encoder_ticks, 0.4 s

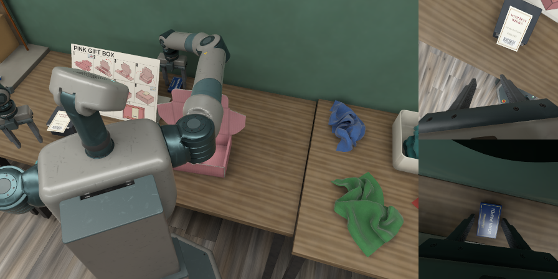R joints 86 30 -113 55 102 -68 57, 759 -327 795, 0 0 -100, -54 -84 0, 79. L joints 111 56 -123 120 92 -70 59, 512 318 922, 0 0 -100, -2 -100 0, 70. Torso joints 703. Base. Camera -507 -103 1972, 59 -18 -79, -32 -95 -3
3026,2386,763,2677,3205,1280,2692,79,3306,2682,644,3414,3094,1248,2723,70,703,0,0,2048

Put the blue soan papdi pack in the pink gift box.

3025,2385,763,2676,3206,1279,2690,71,3306,2682,644,3414,3094,1248,2723,70,703,0,0,2048
